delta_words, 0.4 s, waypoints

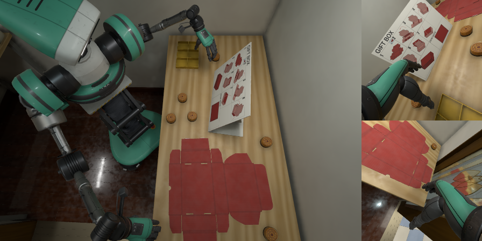R -173 808 -75, -22 98 -1, 96 22 -17, 96, tips 15 -12 123, 21 106 124, 4 106 125, -13 107 122, -28 104 102. L 105 822 777, 0 100 0, -71 0 70, 96, tips 15 12 123, 21 -106 124, 4 -106 125, -13 -107 122, -28 -104 102. Base. Camera 1758, -3 92 40, 100 3 0

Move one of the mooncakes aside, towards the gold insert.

R right 16 down 3 near 3 tipaway 2 ccw 11 tipright 1 L right 0
